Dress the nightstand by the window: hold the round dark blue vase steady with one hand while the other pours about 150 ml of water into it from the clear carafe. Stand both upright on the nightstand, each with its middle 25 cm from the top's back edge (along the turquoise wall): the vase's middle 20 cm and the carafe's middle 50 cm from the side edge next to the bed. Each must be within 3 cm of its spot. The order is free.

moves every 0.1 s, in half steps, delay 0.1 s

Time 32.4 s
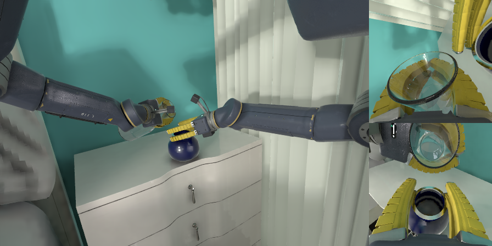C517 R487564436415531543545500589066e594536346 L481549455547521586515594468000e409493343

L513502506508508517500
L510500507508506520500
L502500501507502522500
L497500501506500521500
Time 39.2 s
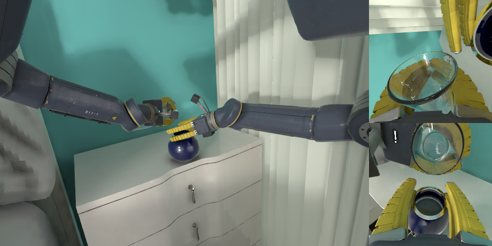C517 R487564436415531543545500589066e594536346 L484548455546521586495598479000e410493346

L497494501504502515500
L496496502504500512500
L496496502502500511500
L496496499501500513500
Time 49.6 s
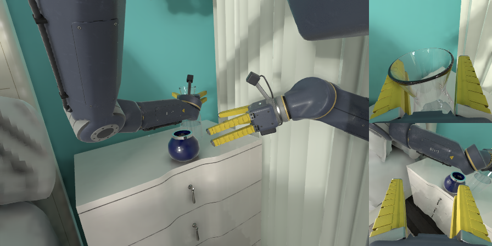C517 R518546383411531534536500593110e634552310 L503540486505500600600504496110e451523358

L496500499499500494500
hold
L498500499499500497500
L500500493
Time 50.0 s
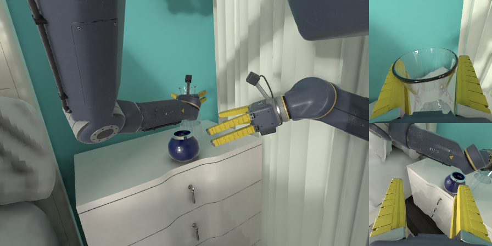C517 R518546383411531534536500593110e634552310 L502540486504500600600501496110e451523358

L499500483
L497500464
L497500447
L496500427
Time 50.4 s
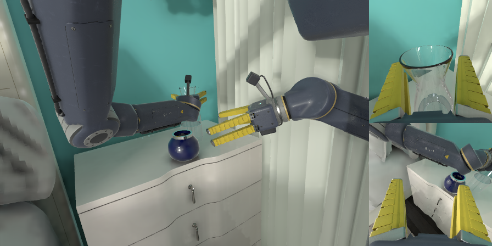C517 R518546383411531534536500593110e634552310 L502540480505500600600499495110e448524355

L496500413
L494502405497500501500
L493502409490500501500e452502449
L492502432480498501500e457488471
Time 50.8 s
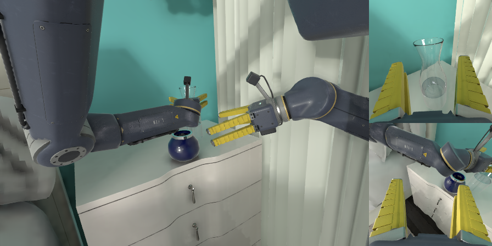C517 R518546383411531534536500593110e634552310 L501541461505503600600500495110e439528343

L494506455471498500500
L493508467464498500500
L492508466463498502500
L491510467463498502500
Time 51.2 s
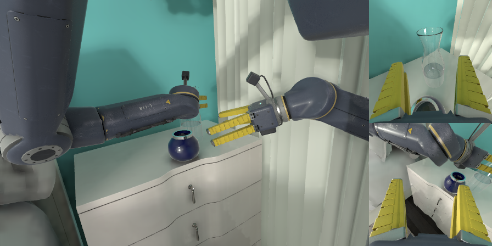C517 R518546383411531534536500593110e634552310 L499542451503525597600499497110e431524339

L491510467462498499500
L491508467462498499500
L489510466461498501500
L488510468463498502500
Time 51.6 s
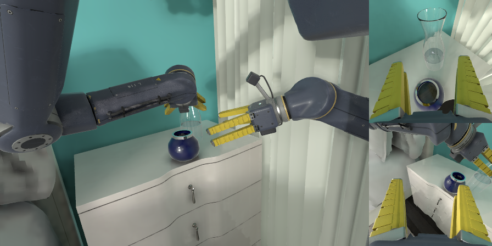C517 R518546383411531534536500593110e634552310 L497544443502550587600499499110e427519341

L488510468463498502500
L489510466461498501500
L489510466461498501500
L489510469464496500500
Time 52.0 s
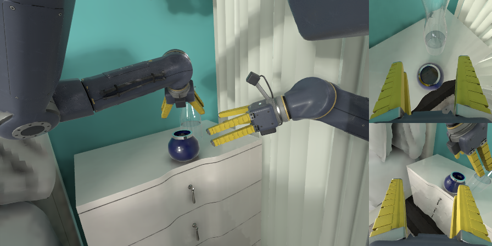C517 R518546383411531534536500593110e634552310 L495546436501572570600499500110e424514345

L489508469466496501500
L491506474471498500500
L493506481477498499500
L496504488483498501500
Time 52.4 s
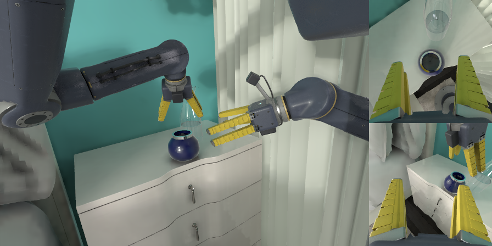C517 R518546383411531534536500593110e634552310 L493547430500585552600500502110e423509349

L498502492490500501500
hold
hold
hold
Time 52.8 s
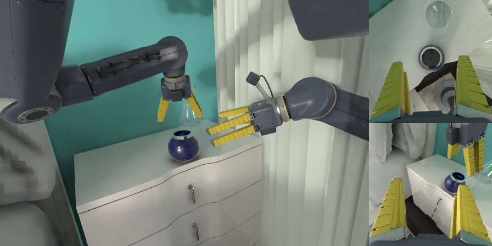C517 R518546383411531534536500593110e634552310 L492548428499589547600500502110e423507351

L499510504
L499522512
L498540521
L498554528
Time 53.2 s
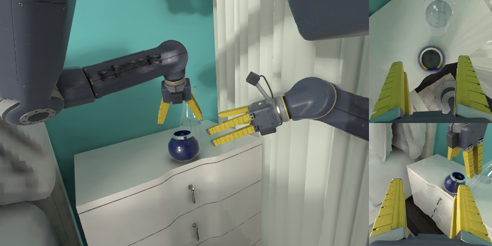C517 R518546383411531534536500593110e634552310 L492551430499589546600500502110e424508350

L499560531
L500558529500500500500
L500544522
L498528513
